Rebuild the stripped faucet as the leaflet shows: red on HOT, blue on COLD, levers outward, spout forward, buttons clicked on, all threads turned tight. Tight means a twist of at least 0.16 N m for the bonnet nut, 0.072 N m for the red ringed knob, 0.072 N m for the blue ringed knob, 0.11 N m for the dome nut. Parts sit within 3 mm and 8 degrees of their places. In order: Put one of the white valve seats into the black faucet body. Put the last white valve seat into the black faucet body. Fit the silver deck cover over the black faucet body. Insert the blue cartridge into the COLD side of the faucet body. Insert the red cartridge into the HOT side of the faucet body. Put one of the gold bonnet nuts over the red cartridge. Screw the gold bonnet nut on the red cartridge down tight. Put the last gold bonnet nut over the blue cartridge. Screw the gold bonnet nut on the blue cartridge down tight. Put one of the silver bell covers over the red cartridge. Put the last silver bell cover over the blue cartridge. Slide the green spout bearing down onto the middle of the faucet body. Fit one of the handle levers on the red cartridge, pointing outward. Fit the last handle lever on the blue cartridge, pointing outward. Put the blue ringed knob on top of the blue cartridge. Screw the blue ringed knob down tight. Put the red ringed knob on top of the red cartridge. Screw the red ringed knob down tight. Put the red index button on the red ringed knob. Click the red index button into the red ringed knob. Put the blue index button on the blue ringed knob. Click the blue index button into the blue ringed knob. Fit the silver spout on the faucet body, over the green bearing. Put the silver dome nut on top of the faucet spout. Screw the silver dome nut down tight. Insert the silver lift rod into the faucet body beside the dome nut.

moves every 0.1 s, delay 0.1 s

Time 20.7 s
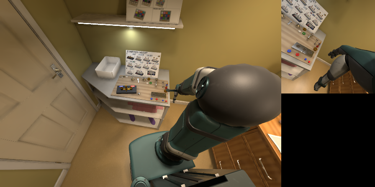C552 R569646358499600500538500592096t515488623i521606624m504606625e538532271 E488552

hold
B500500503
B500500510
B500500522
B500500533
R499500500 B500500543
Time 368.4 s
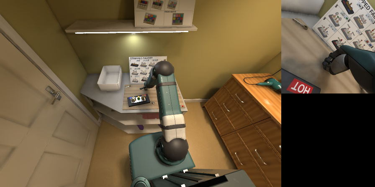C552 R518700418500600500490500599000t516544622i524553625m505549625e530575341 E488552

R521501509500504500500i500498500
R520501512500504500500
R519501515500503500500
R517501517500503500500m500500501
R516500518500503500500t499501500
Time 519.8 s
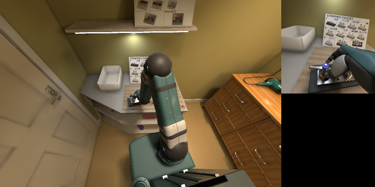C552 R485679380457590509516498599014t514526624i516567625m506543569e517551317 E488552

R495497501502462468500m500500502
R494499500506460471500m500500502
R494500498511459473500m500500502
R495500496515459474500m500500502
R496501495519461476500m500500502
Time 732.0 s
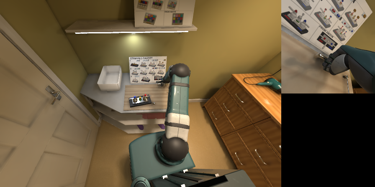C552 R562695432500600500517500598000t514542623i524550625m506550625e550579342 E488552

R498500518
R500499512
R500497505m499500500
R500494499
R504486497
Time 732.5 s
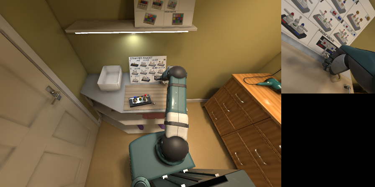C552 R561694439500600500516500599000t514541623i524550625m506549625e549584345 E488552

R511478498500502500500
R521479499500504500500
R529484499500505500500
R528489499500504500500
R522492499500503500500
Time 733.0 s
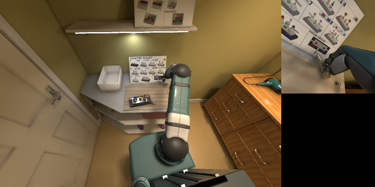C552 R569686438500600500521500598000t514542623i524550625m505550625e552579341 E488552

R512496499
R504499500500501500500
R501500500m501499500
hold
hold
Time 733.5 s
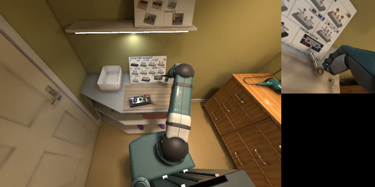C552 R575684438500600500524500597000t514542623i524550625m506550625e555578341 E488552

Rm500499499
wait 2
Rt500499500i500501500m500502500
Rt499489501i502511502m500512501
Rt499478501i502520502m500521501
Rt500477501i500522500m500524500
Ri499518499
hold
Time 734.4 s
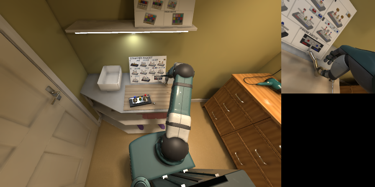C552 R575684438500600500524500597040t514519624i524572626m506575626e555578341 E488552

Rt501497500
Rt501499500
Rt501500500
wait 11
R501504499
R504511497
R505517496500501500500
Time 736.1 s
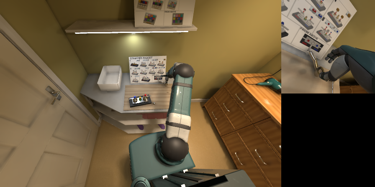C552 R575685438500600500524500597046t515516624i524577626m506578626e555579341 E488552

R505520497
R504520498
R502519499
R501517500
R500515500
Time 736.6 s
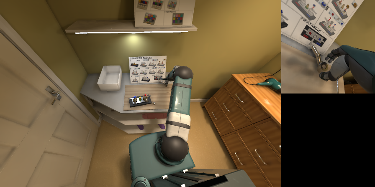C552 R577694437500600500525500597046t515516624i524577626m506578626e556584343 E488552

R500511500
hold
R500501500500500500500
hold
hold
hold
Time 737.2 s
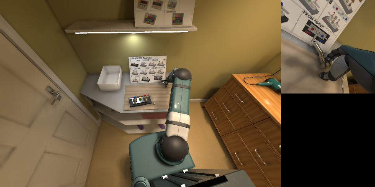C552 R577699437500600500525500597046t515516624i524577626m506578626e557587344 E488552

Rt500505500i500494500m500495500
hold
Rt500505500i500494500m500495500
Rt500504500i500493500m500495500
Rt500504500i500493500m501495500
Rt500504500i500493500m501495500
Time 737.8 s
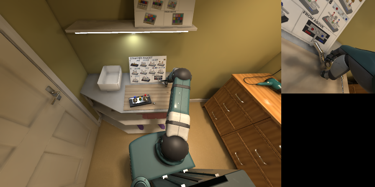C552 R577699437500600500525500597032t515522624i524569626m506570626e557587344 E488552

Rt500504500i500499499m500495500
R500500499t500505500m500494500
Rt500501500i499495499m500499500
Rt501512497i498488498m500494497
Rt502521493i498484496m499489495
